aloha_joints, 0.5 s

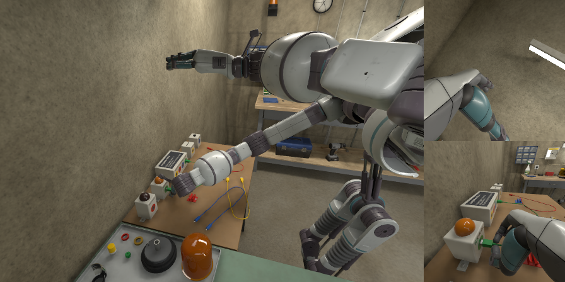R joints 68 -1 -65 53 5 -108 154, 844 -10 36, 49 -13 -86, -23 -97 2, 0, tips 23 44 134, 27 71 137, 9 54 81. L joints -36 132 66 125 29 -61 168, 706 59 682, 69 -69 -24, -73 -66 -20, 119, tips 21 14 152, 30 -130 154, 6 -130 154. Torso joints 548. Base. Camera 543 801 803, 10 -87 -49, -99 -11 -1
[-0.620, 2.311, 1.152, 2.185, 0.502, -1.056, 2.940, 1.00, 0.021, 0.014, 0.152, 0.030, -0.130, 0.154, 0.006, -0.130, 0.154, 1.185, -0.018, -1.133, 0.929, 0.091, -1.883, 2.695, 0.00, 0.023, 0.044, 0.134, 0.027, 0.071, 0.137, 0.009, 0.054, 0.081, 0.548, 0.000, 0.000, 0.000]

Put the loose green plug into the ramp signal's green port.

[-0.616, 2.311, 1.154, 2.185, 0.504, -1.058, 2.938, 1.00, 0.021, 0.014, 0.152, 0.030, -0.130, 0.154, 0.006, -0.130, 0.154, 1.222, -0.045, -1.157, 0.830, 0.126, -1.825, 2.691, 0.00, 0.028, 0.070, 0.117, 0.033, 0.044, 0.117, 0.009, 0.056, 0.079, 0.548, 0.000, 0.000, 0.000]
